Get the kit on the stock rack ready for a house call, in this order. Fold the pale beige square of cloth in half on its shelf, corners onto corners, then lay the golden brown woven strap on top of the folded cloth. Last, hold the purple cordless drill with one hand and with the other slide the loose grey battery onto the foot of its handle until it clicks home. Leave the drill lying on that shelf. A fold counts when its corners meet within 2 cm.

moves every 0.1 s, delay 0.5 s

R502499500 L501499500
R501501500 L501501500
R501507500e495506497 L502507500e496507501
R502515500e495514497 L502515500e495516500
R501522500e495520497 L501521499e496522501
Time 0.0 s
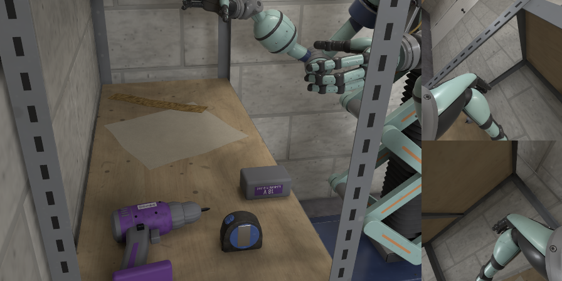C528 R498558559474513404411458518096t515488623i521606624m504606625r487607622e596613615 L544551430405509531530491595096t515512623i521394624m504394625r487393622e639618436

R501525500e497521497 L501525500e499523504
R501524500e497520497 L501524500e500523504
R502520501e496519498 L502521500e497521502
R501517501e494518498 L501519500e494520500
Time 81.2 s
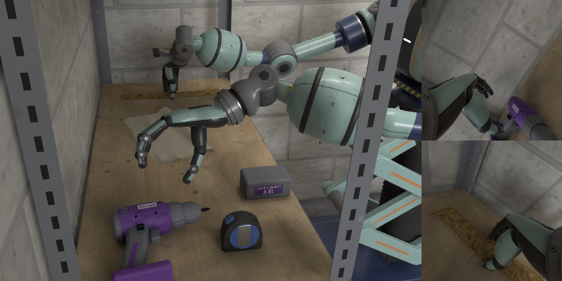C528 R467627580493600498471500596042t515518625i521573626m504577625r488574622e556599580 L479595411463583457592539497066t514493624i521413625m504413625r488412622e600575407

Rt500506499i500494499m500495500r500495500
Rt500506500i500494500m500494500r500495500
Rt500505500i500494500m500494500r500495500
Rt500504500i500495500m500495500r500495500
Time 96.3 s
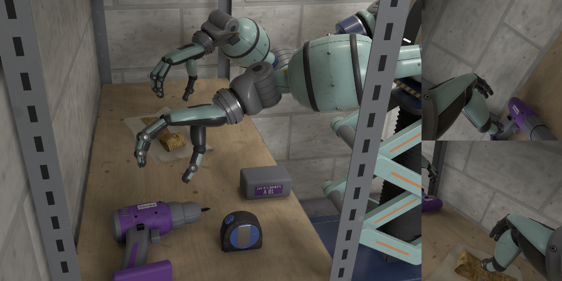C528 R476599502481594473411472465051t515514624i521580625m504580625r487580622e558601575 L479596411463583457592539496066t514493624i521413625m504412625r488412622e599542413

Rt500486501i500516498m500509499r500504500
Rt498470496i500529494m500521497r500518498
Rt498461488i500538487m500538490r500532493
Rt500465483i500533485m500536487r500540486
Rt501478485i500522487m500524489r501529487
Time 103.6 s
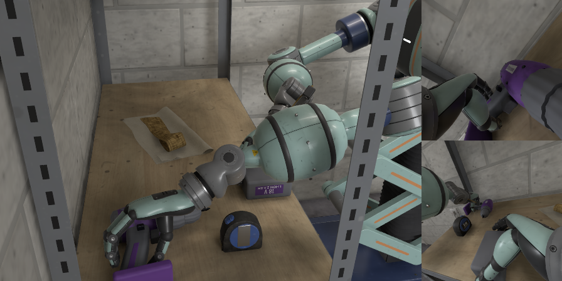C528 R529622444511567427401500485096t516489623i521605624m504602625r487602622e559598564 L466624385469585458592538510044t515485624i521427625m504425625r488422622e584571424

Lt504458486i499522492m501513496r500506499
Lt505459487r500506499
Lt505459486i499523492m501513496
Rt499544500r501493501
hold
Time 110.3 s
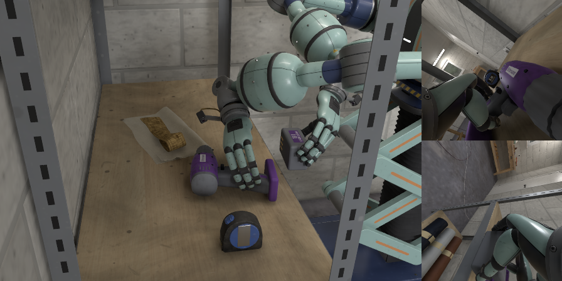C528 R550619466435576495507499400095t516492624i521603625m504601626r488602622e556551564 L517623442532586459518537591037t512483624i522432625m504428625r488424622e574559444

Rt497544501m502482500
hold
hold
R500500498500501500500 Lt507459486
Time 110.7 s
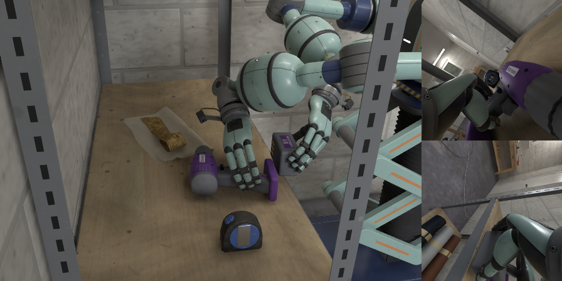C528 R546620463434575494508500400095t516492624i521603625m504601626r488602622e555554564 L517623442532586460517537591037t513483624i522432625m504428625r488424622e574559444

R499501495500503500500e499515495
R499503492500504501500e499520493
R499504492500504501500e500519492
R498504491500503500500e501517491
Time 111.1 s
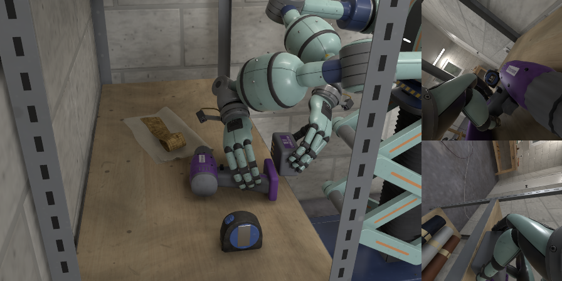C528 R546620463433574494508500400095t515492624i522603625m504601626r488602622e555554564 L517623441532586460517537591037t513483624i522432625m504428625r488424622e574559444

R497504490500502500500e501518492
R496502491e500519496
R497501493e500517497
R498500495e500514498
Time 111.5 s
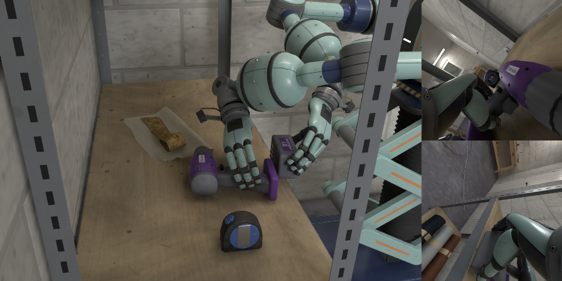C528 R545621461433574497504500400095t515492624i522603625m505601626r488602622e556559561 L517623442532586460517537591037t514483624i522432625m504428625r488424622e574559444

R497499496e500514498
Rt498544501i497475503m500482500e500510499
R498499500
hold
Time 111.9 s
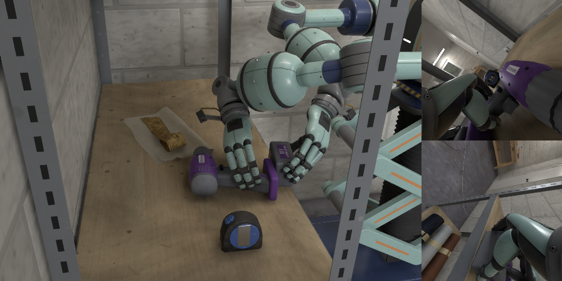C528 R543624457433575499502500400095t515492624i522603625m505601626r489602622e556565558 L517623441532586460517537592037t514483624i522432625m504428625r488424622e574559444

hold
R499499499
R500499498e501511497
R500500496t499544501e501514498 L503499501501499500500
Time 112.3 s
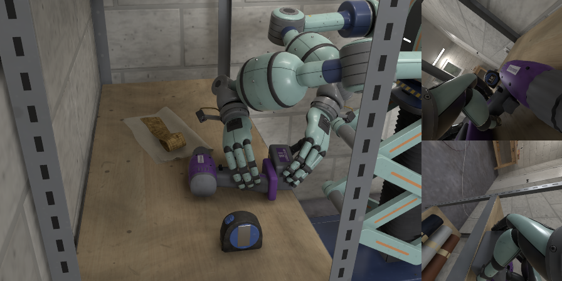C528 R543624455433574498502500400095t515492624i522602625m505601626r489602622e556568558 L517622441532586460517537591037t515483624i522432625m504428625r488424622e574559444

R500500494e502515496 L503499501502499500500
R500500493e503515494
R500500493500500500500e503514494 L503499500501500500500
R500499495e502512497 L503499500502500500500
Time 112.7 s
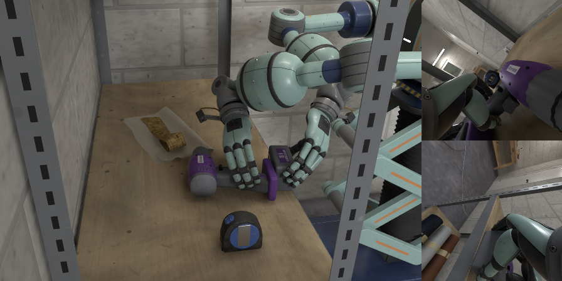C528 R543624455433574498502500400095t515492624i522602625m505601626r489602622e556570557 L517622441532586460517537591037t515483624i522432625m504428625r488424622e574559444

R499500496e502512498
hold
hold
hold
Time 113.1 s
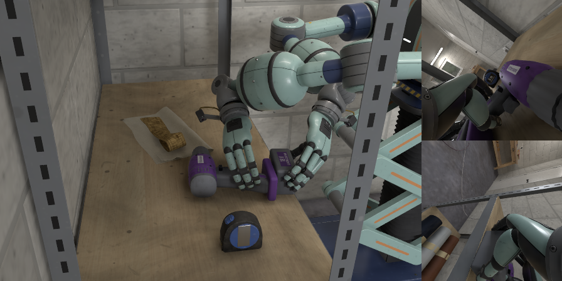C528 R543625451433574498503500400095t515492624i521602625m504601626r489602622e557575555 L517623441532587462517534592037t515483624i522432625m504429625r488425622e574559443

R499499499e501507500 L503497501
R499499498e502511498 L503496501501499501500e496501509
R500500497e503512497 Le497498510
R500499497e503511497 L503495501501499500500
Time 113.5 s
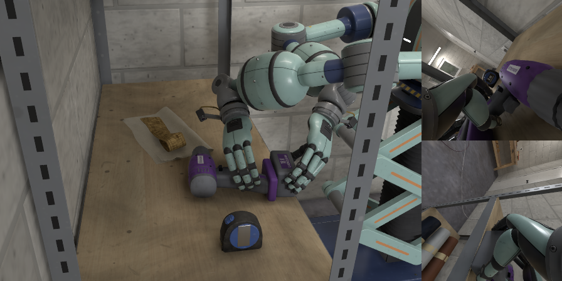C528 R543625450433574497503499400095t515492624i521602625m504601626r489602622e558577554 L517623441532587463518533593037t515483624i522432625m504429625r488425622e575559443

L503496501501499500500
R499500500
hold
hold
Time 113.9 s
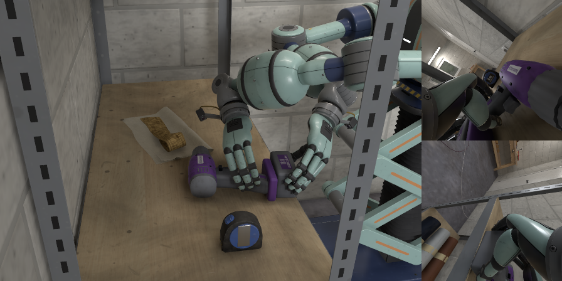C528 R543625449433574497503499400095t515492624i521602625m504601626r489602622e558580554 L517622441532588464517532593037t515483624i522432625m504429625r488425622e575557443

R499499499501500500500
R499499497t499543501i498477503r500492501
R499500495
R500500495
R500499494
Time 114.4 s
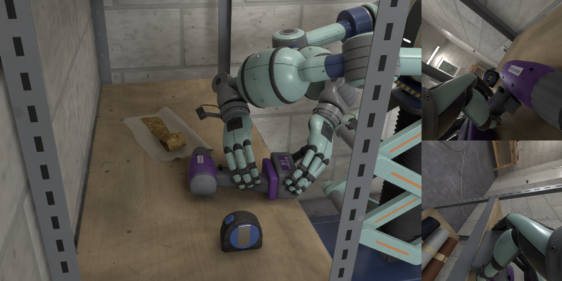C528 R543625448433574497503499400095t515492624i521602625m504601626r489602622e559582553 L517622441532588464518532593037t516482624i522432625m504429625r488425622e575556443

R499499494
R499500493
R500500493
R500500494 Li498523492
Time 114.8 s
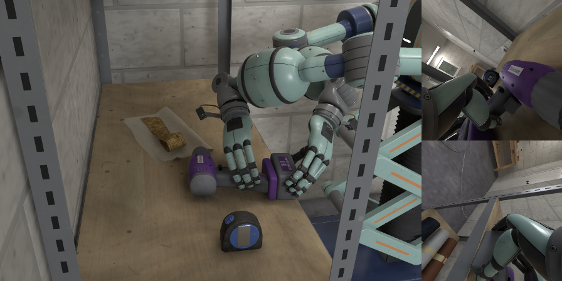C528 R543625447433574497504499400095t516492624i521602625m504601626r488601622e559581552 L517622441532588464518532593037t516482624i522432625m504429625r488425622e575556443

R499500495
R499500496500499500500t495545502i499480503m501485500
hold
hold
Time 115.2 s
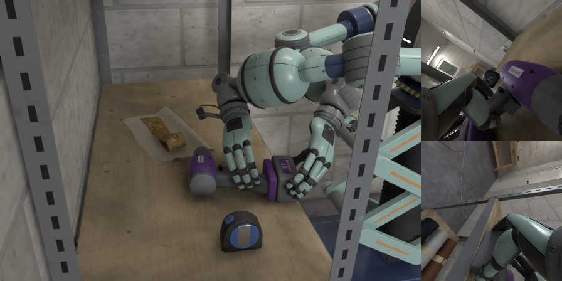C528 R543625444433574497504499400095t517490624i521601626m504600626r488600622e561581549 L517622441532588464518532593037t514481624i522432625m504428625r488424622e575556443

Rt493546502m501487500r501496500
R500500499
R501499501
R502499503 Lt508461486r500508498
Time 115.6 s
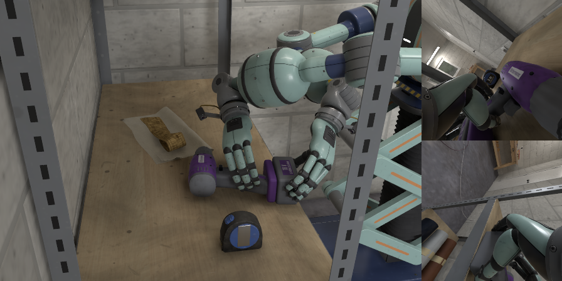C528 R543625443433574498503499400095t518489623i521599626m504598626r488598622e561581548 L517622441532588464518532593037t514481624i522431625m504427625r488423622e575556443

R504499505t492546502i499481503r501495501
R505498506
R506498506
R506498505m502483499
hold
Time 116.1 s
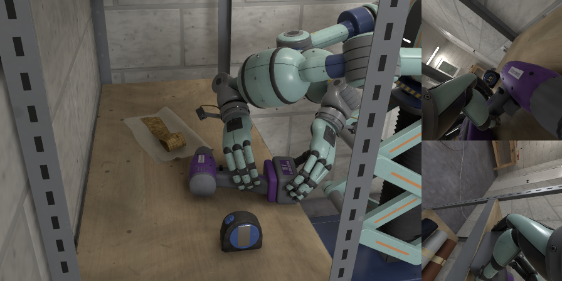C528 R543625443433574497503499400095t517489624i521600626m504599626r488599622e561582549 L517622441532588464518532593037t514481624i522431625m504427625r488423622e575556443

Rt498543501i499477503
hold
hold
Rt499521503i499489502m501491500r500496501
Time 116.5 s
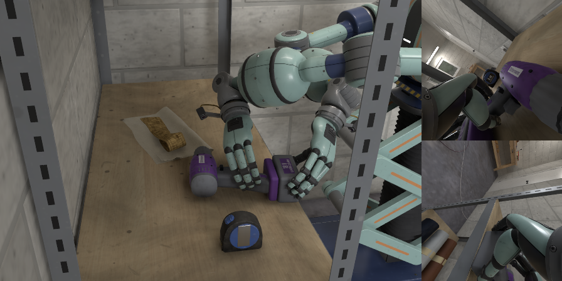C528 R544625446433574497504499400095t513492624i521602625m504601626r488602622e560582551 L518622441532588465518531593037t514481624i521431625m504428625r488424621e575556443

Rt500499500i500501500m500499500r499500500
Rm500501500r500501500
Rt499500500
Rt499501500i499500500m500501500r500501500
Rt499501500i500501500m500501500r500502500
Rt500497498i500504498m500505498r500505499
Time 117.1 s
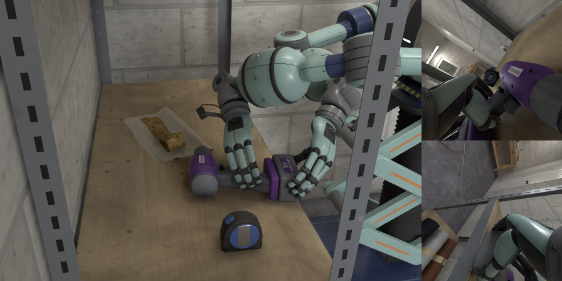C528 R544625446433574497504499400096t513491624i521603625m504602626r488603622e560582551 L518622441532588465517531594037t514481624i521432625m504428625r488425621e575556443

Rt501492496i500508496m500509496r500508497
Rt502489495i500509495m500510496r500509496
Rt500494497i500509495m500506497
Ri500506496
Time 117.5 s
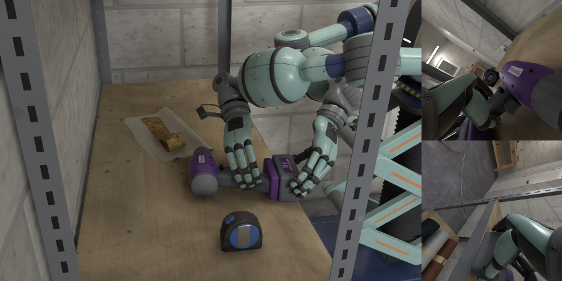C528 R545624446433574497504499400096t513489623i521604625m504603626r488604622e560582551 L518622441532588465517531593037t515481624i521432625m504428625r488425621e575556443

Rt500501500i500505497
Rt501500500
Rt500501500
Rt501500500
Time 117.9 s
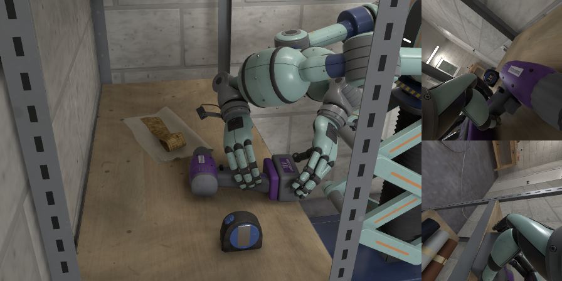C528 R545624446433574497504500400096t514479618i521608623m504613622r488614618e560582551 L518622441532588465517531593037t515481624i521432625m504428625r488425621e575556443

hold
R503496501
R508490501
R513483502
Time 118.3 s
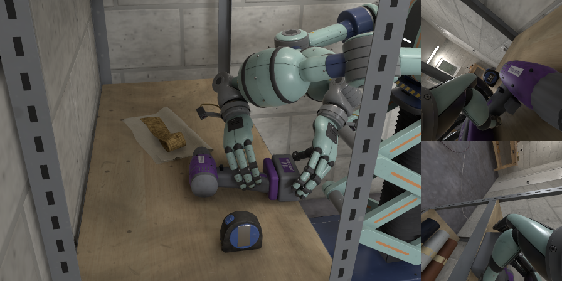C528 R545624446433574497504500400096t514480619i521609623m504613621r488614618e560581551 L518622441532588465517531593037t515481624i521432625m504428625r488425621e575556443

R517477504
R517477510500501500500e497488503
R516479519500502500500
R514483530500503500500
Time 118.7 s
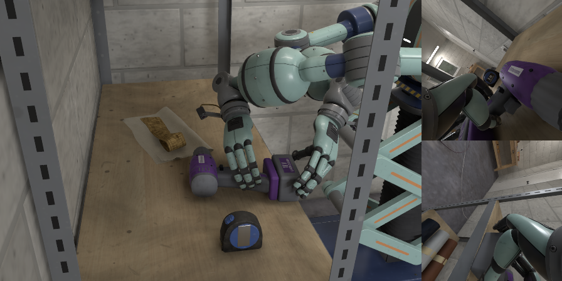C528 R546623446433574497504500400096t515480619i521609623m504613621r488614618e560581551 L518622441532588465517531593037t515481624i521432625m504428625r488425621e575556443

R512488541500505500500
R509492547500506500500
R505494549501507500500e489497534
R499495550501509500500 L501498499500501501500
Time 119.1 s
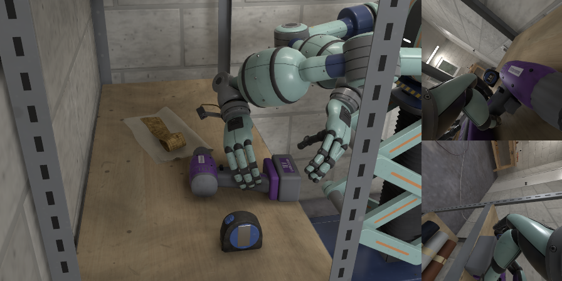C528 R553614450433574498503499400096t515480619i521609623m504613621r488614618e558575552 L518622441532588465517531593037t515481624i521432625m504428625r488425621e575556443

R493495550500511500500 L502498496500503501500
R489495549500513500500 L502499493499505500500
R486497547501513500500 L503499491499507500500
R484497547501514499500e497499536 L503499492499509501500
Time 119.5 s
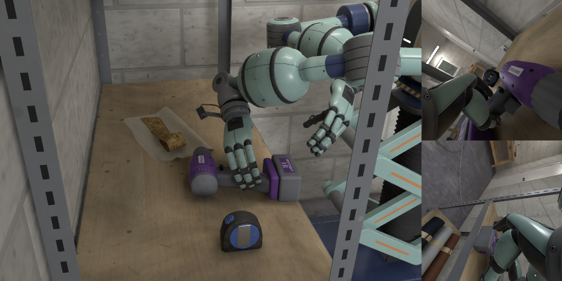C528 R556610469433574503495499400096t515480619i521609623m504613621r488614618e554574564 L518622441532588465517531593037t515481624i521432625m504428625r488425621e575556443

R482497548501515499500 L504499492499510500500
R482496548500514500500 L503499494499512500500e504496494
R483496547500514500500 L502500495499514500500t501460485i499525491m501510497r500503500
R484496545501514500500 L501500499499515500500
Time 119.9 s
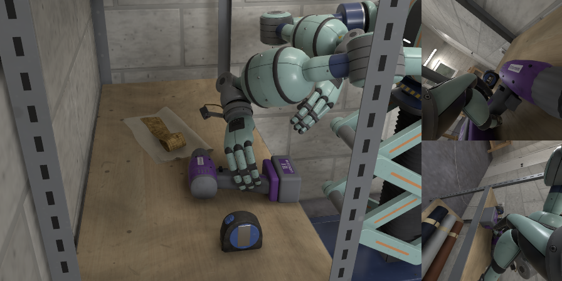C528 R552608491434574514478499402096t515480619i521609623m504613621r488614618e551573579 L518622439529588463525531592036t518482624i521431625m504429625r488427621e577555439

R484497544501513500500 L501500502499516500500t498461485
R486497538500511500500 L500499505499517501500
R489497531500509500500e506499525 L499499507499517501500t495463487i500529490r500503500
R494498521501507500500e504498516 L498499509499516501500
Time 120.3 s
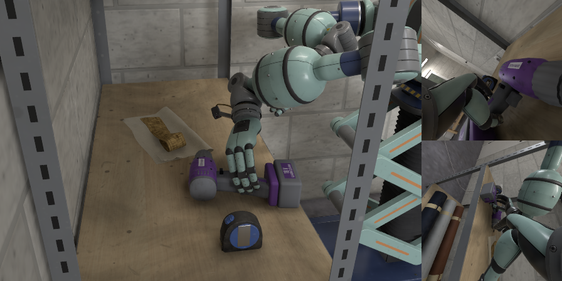C528 R544607512439575527459499409096t515480619i521609623m504613621r488614618e551572595 L518622436522588458540531586036t521481624i521430626m503430625r488428621e580551434

R498498509 L497499509499516500500t494463486
L496499510499516500500t493463486r501504499
L496500510499516501500e502508495
L496499510500515501500t493463486m501511496e503512492
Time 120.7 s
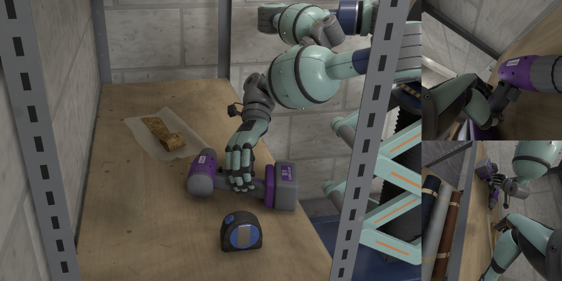C528 R538606529445575537444500417096t515480619i521609623m504613621r488614618e554572608 L517622438511588454559531574035t522479624i520429626m504429625r487429621e584549429

L495499509500515501500e502509494
L494498507499514501500t493463486e501506496
L494498506499513501500e501512494
L494499504499512500500e502515492
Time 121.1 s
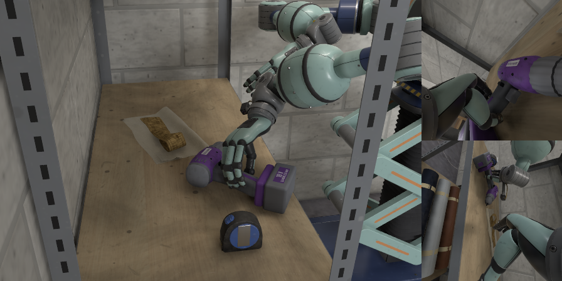C528 R537606531446575539441500419096t515480619i521609623m504613621r488614618e554572609 L514622442501588453575531559035t520479624i520429626m504429625r488429622e586547426

L493499501499510500500e501510495
L493498500500508501500t495462486i500526490e500503499
L493498499500507501500e499503500
L495497499500505501500
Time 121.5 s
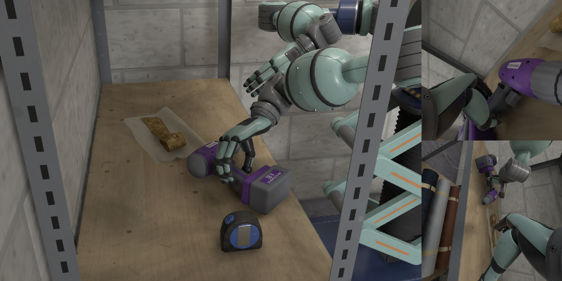C528 R537605531446574539441500419096t515480619i521609623m504613621r488614618e554572609 L511622445491588454585531543036t517480624i520430626m504429625r488428622e588550422

hold
L501498500499501500500
R502499501
hold
